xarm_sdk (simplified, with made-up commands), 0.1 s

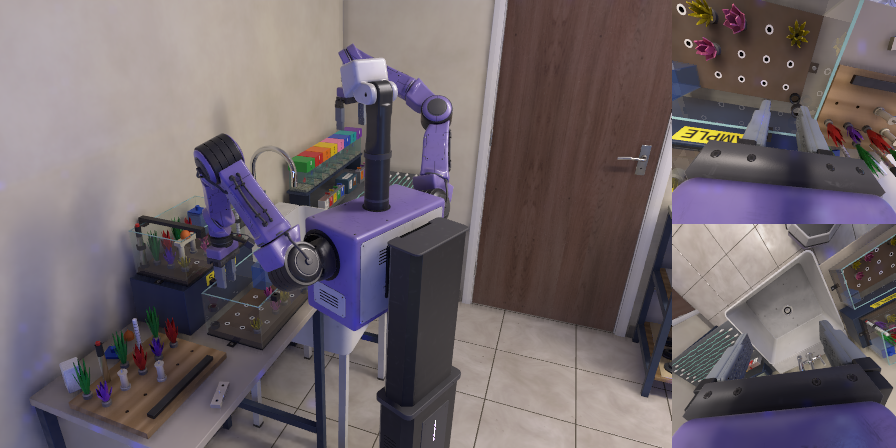R 473 -347 538, 0 0 -100, 0 100 0, 94. L 468 191 160, 0 0 -100, -38 93 0, 38. Base. Camera -699 858 929, 66 -63 -41, -70 -72 -1
right.set_servo_cartesian([473.3, -347.5, 537.8, 180.0, 0.0, -180.0])
right.set_gripper_position(850)
left.set_servo_cartesian([468.3, 191.4, 160.1, -179.9, 0.0, -157.7])
left.set_gripper_position(342)
base.move(0.0, 0.0, 0.0)

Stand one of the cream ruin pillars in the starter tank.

right.set_servo_cartesian([473.4, -347.4, 537.8, 180.0, 0.0, -180.0])
left.set_servo_cartesian([459.3, 263.6, 165.6, -180.3, -0.1, -157.6])
